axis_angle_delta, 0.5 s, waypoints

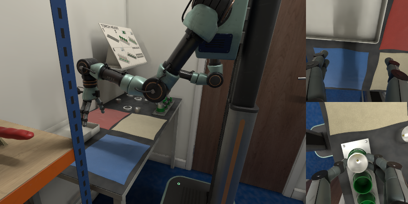R 331 -196 817, 3 23 -97, 98 -17 -1, 38, tips 0 -27 146, 12 27 147, -12 28 147. L 544 238 875, 0 0 -100, 0 -100 0, 126, tips 0 75 145, 12 -74 147, -12 -74 147. Base. Camera 58 830 1216, 29 -89 -34, -95 -32 3

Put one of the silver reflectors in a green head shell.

right position: 0.0 0.0 -0.3; rotation: -0.90 -0.44 0.00 0.5; gripper: 2.3; thumb: 0.0 0.7 -0.2; index: 0.0 -0.5 -0.1; middle: 0.0 -0.5 -0.1
left rotation: -0.01 -1.00 -0.01 0.1
